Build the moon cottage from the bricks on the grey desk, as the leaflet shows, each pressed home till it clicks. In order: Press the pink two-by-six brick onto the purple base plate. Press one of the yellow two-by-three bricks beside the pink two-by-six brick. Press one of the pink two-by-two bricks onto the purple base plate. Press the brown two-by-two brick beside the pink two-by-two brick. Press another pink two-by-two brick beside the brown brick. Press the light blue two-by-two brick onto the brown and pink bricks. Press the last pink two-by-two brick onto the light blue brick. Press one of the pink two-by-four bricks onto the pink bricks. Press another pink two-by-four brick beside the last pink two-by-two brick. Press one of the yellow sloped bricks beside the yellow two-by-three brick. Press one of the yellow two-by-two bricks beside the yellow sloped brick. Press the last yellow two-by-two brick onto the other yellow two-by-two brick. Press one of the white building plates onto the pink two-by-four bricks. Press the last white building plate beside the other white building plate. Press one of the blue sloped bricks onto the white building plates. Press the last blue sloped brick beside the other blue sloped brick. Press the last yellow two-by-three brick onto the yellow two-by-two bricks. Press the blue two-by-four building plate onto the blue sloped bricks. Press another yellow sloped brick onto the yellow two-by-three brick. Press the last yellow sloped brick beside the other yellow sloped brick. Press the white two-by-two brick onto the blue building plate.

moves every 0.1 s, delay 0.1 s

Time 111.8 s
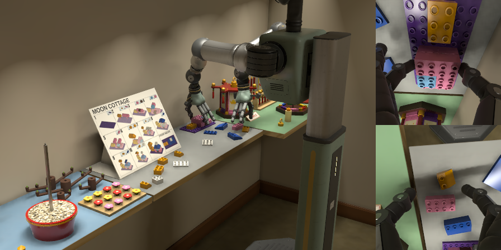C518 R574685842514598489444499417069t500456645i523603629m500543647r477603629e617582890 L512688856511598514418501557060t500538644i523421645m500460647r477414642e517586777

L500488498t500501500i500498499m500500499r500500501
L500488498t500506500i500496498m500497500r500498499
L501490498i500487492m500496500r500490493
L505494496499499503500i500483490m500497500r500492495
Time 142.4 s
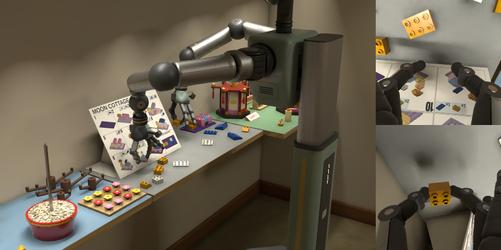C518 R489679814493598483577495437025t500480644i523587641m500522646r477578645e560573844 L455683710503600504444505417038t500529645i523397629m500473646r477398629e483586645

R502499501
hold
hold
B500499500
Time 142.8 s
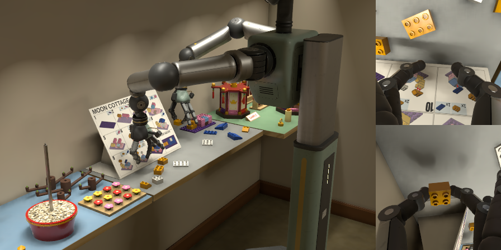C518 R490679814494598483582495443025t500480644i523587641m500522646r477578645e560572844 L455683710503600504444505417038t500529645i523397629m500473646r477398629e483586645

B500491500
B500477501
B500461501
B500451500
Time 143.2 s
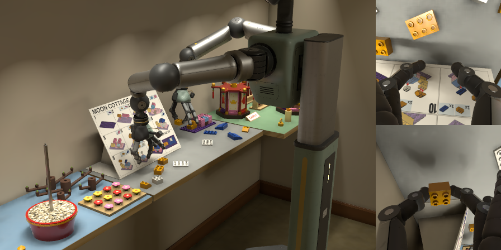C518 R491679816495598483582495443025t500480644i523587641m500522646r477578645e562572848 L457683712503600505444506417038t500529645i523397629m500473646r477398629e485586649

B500448500
B500452500
B500462501
B500478501
